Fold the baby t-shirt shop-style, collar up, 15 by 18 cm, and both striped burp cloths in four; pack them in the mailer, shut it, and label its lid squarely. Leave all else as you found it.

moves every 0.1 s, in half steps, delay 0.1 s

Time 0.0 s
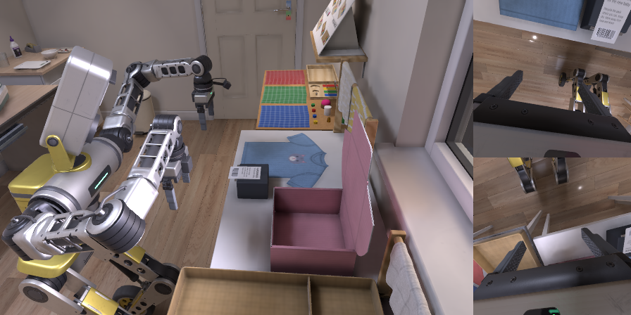C533 R452652442500600500517500599110e436614373 L464648544500600500484500401110e399608572

hold
R500496500 L500496500
R500482500e500482500 L500482500e500482500
R500466500e500464500 L500466500e500466500
R500454500e500456500 L500454500e500456500
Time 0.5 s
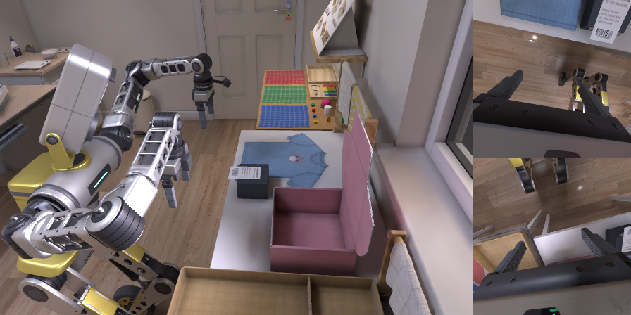C533 R452647442500600500516500599110e436610373 L464644544500600500484500401110e399604572

R500448500e499454503 L500448500e501452497
R500450500e499456503 L500450500e499454498
R500460500e500460500 L500460500e500460500
R500464500e500460500 L500462500e500460500
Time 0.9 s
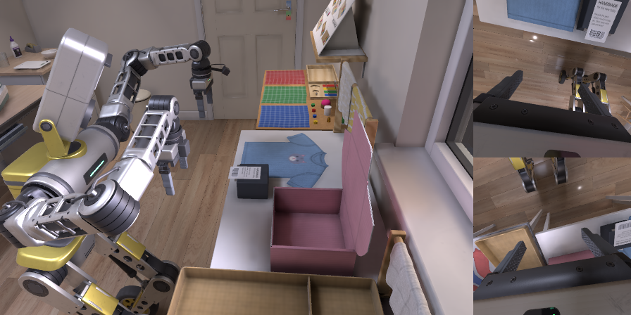C533 R452637442500600500516500599110e436600374 L464633544500600500484500401110e399594571

R500462500e500460500 L500462500e500460500
R500462500e500462500 L500464500e500462500
R500474500e502468499 L500474500e500470504
Re501482497 Le500484504
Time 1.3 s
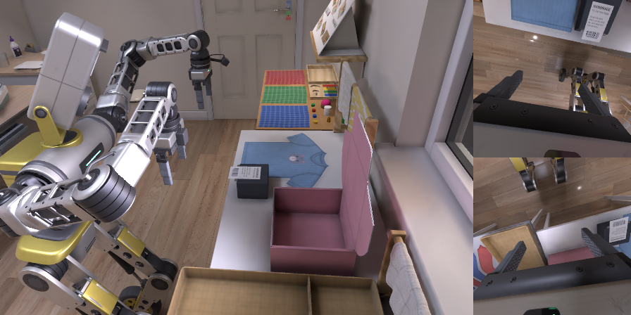C533 R452629442500600500516500599110e436594374 L464626544500600500484500401110e399587571

R500500500
hold
hold
hold
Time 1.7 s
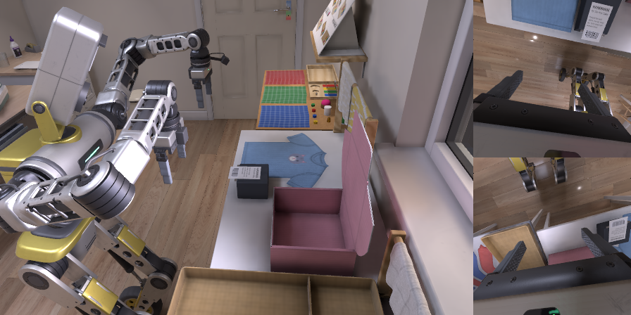C533 R452629442500600500517500599110e436591373 L464625544500600500484500401110e399585572

hold
B500500505
B500500513
B500500521
B500500529
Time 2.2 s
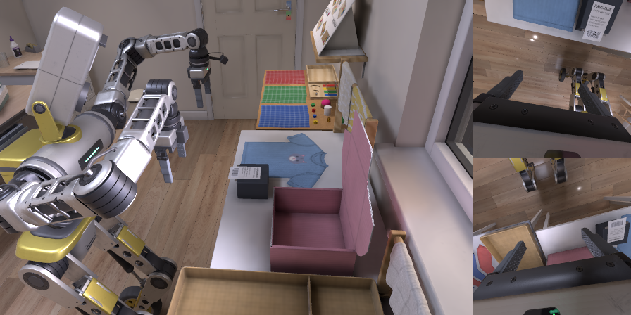C533 R452629444500600500514500599110e439591376 L462625547500600500486500401110e395585573

L498500501 B500500537
B500500544
R499500503 B500500551
B500500557
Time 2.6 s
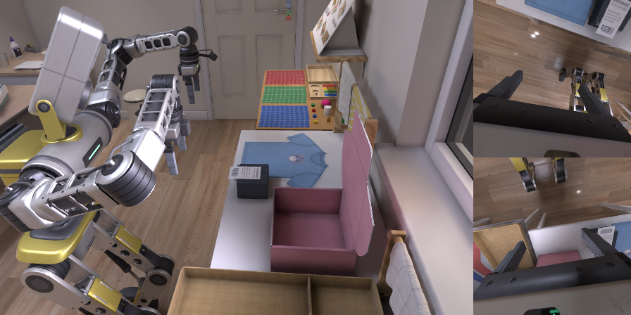C533 R453629452500600500504500600110e446591383 L452625556500600500496500400110e384585575

L499500503 B500500563
B500500568
B500500572
B500500575
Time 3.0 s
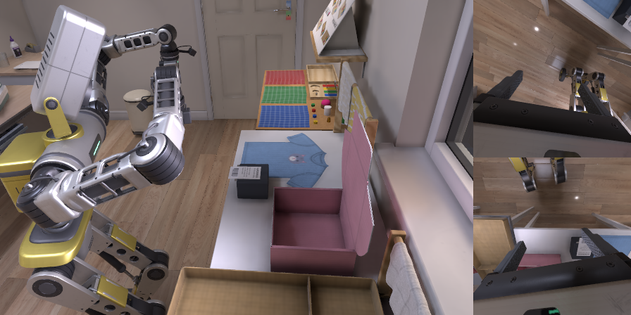C533 R451629471500600500482500598110e461591404 L427626572500600500518500402110e353586575

B500500578
B500500580
B500500581
B500500581
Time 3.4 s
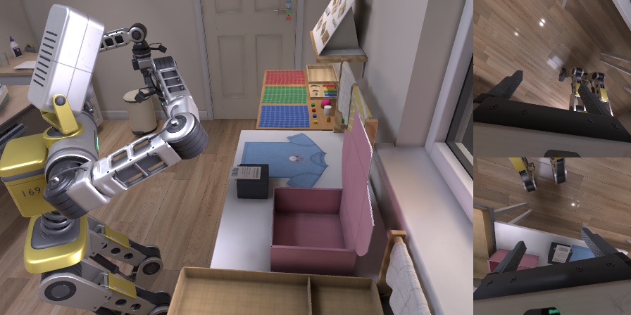C533 R445629489500600500462500592110e468591422 L400626582500600500539500408110e331586571

B500500580
B500500578
B500500575
B500500572
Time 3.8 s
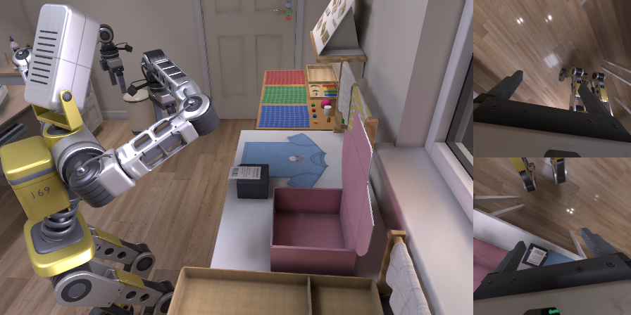C533 R432629508500600500438500578110e472591454 L364626586500600500562500422110e297586554

B500500568
B500500563
B500500558
B500500551
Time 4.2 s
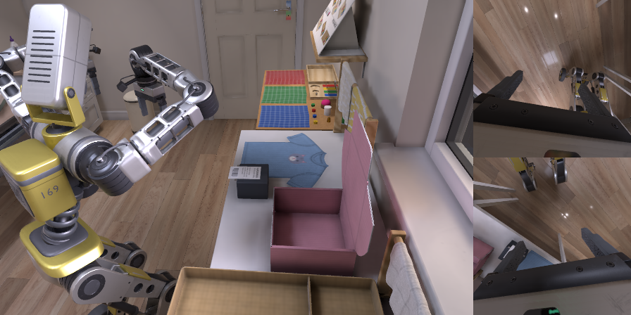C533 R421629519500600500425500566110e471591470 L340626583500600500576500434110e282586542

B500500544
L502500499 B500500537
B500500530
B500500522
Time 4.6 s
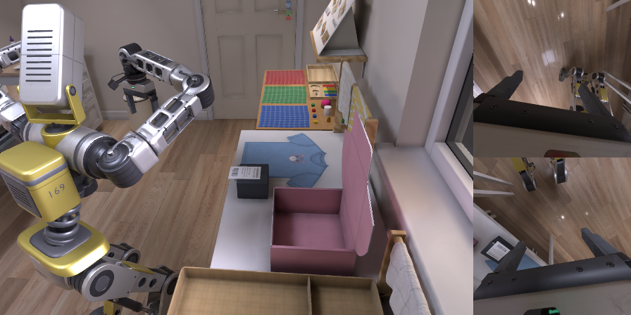C533 R410629527500600500415500553110e467591487 L320626578500600500585500447110e269586527

R502500499 B500500513
L503500501
B504500500
B511500500
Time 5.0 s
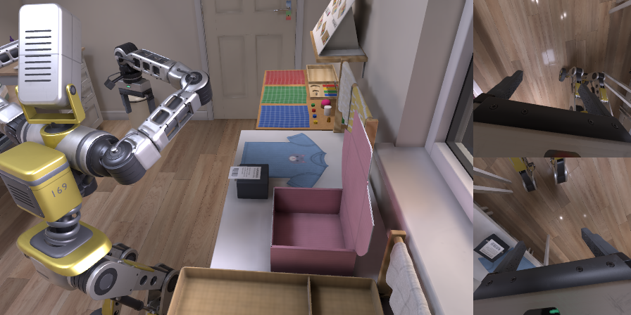C533 R408629528500600500414500551110e466591489 L316626576500600500586500450110e267585525

R501500502 B520500500
B528500500
L501500502 B536500500
B543500500
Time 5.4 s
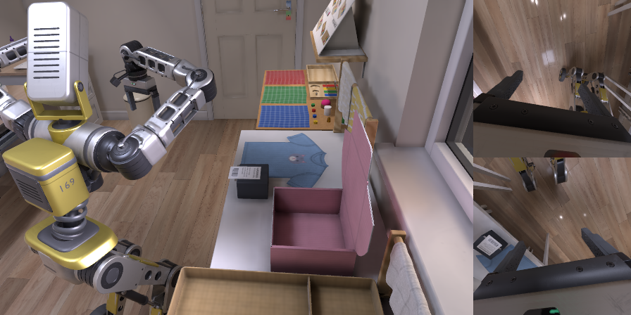C533 R413629536500600500414500551110e472591499 L321625585500600500586500450110e274585535

B548500500
B554500500
B559500500
B563500499
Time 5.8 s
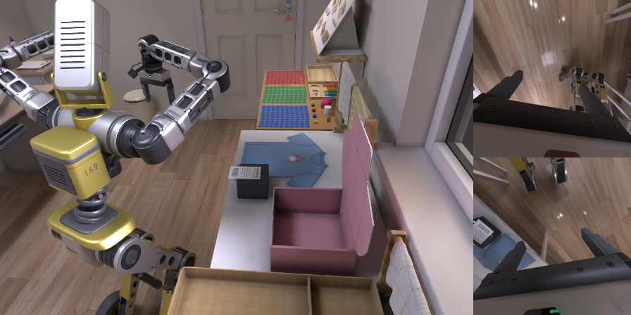C533 R422629553500600500414500551110e481591514 L331625601500600500586500450110e282585550

B565500499
B568500500
B569500500
B569500500
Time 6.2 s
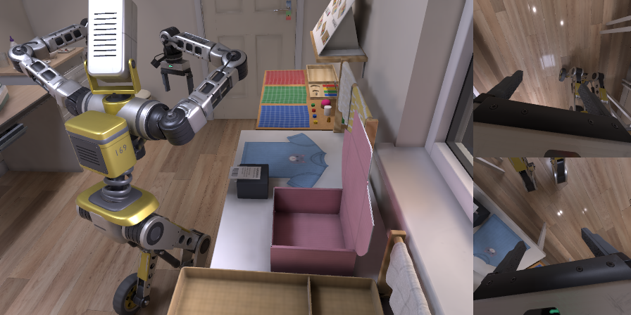C533 R437629578500600500414500551110e496591539 L346625626500600500586500449110e297585575

B569500500
B567500499
B564500499
B561500500
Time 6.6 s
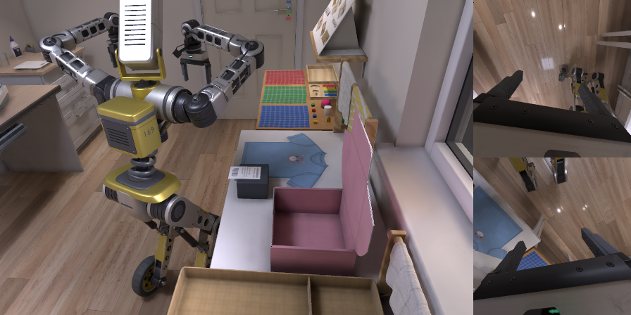C533 R453629604500600500414500551110e511591565 L362626653500600500586500449110e313585602

B557500500
B551500500
B545500500
B538500500
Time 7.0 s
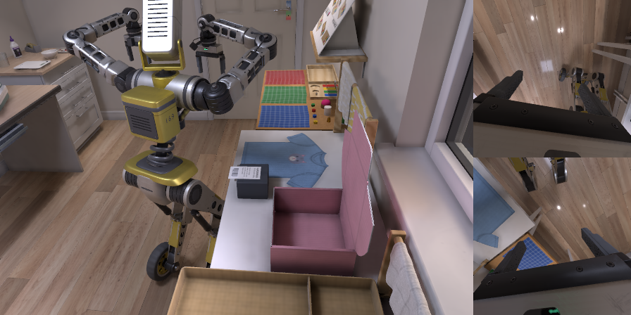C533 R466629626500600500414500551110e524591587 L375626675500600500586500449110e326585624

B531500499
B524500499
B516500500
B508500500
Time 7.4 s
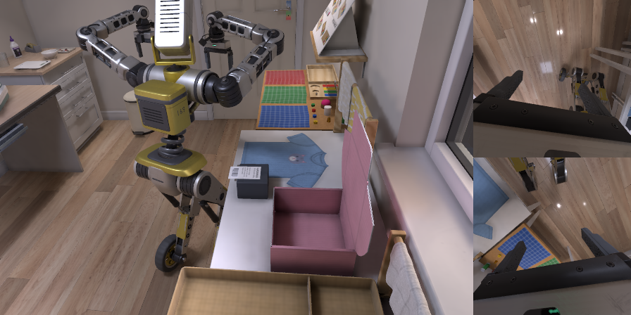C533 R473629639500600500414500551110e531591599 L382626687500600500586500449110e333585636

B502500498
B500500492
B500500483
B500500475
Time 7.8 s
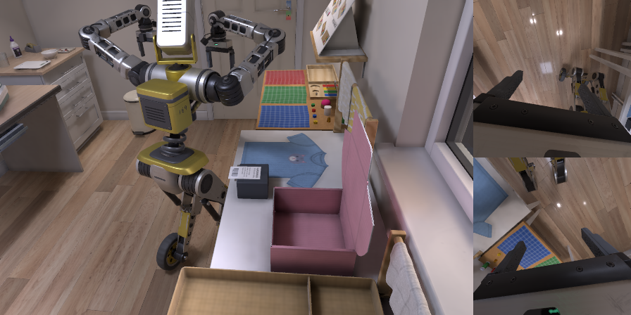C533 R475629640500600500415500552110e533591600 L384625689500600500586500448110e335585639

R503500501 L503500501 B500500467
R502500499 B500500459
B500500452
B500500445
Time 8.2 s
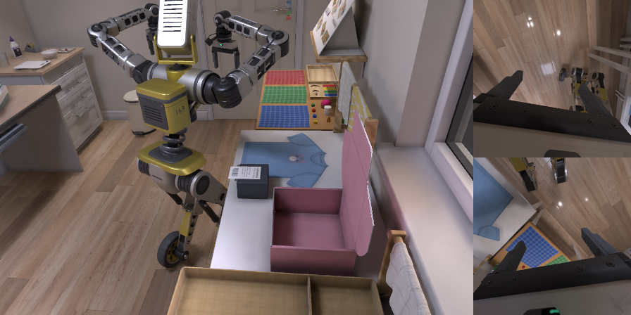C533 R482629635500600500420500560110e536591590 L397625694500600500580500440110e343585648

B500500439
L502500499 B501500434
B501500430
R502500499 B500500426
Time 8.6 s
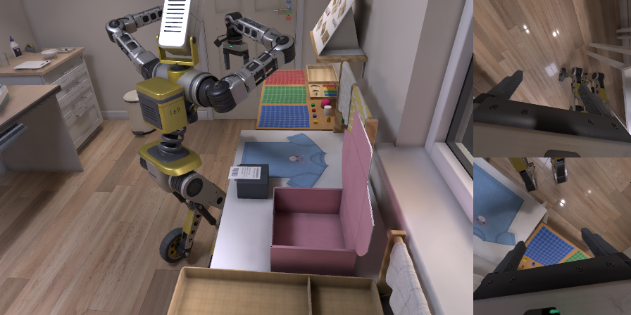C533 R494629625500600500432500574110e539591570 L421625698500600500568500426110e360585664

L500500500 B499500423
B500500421
B500500420
B500500419
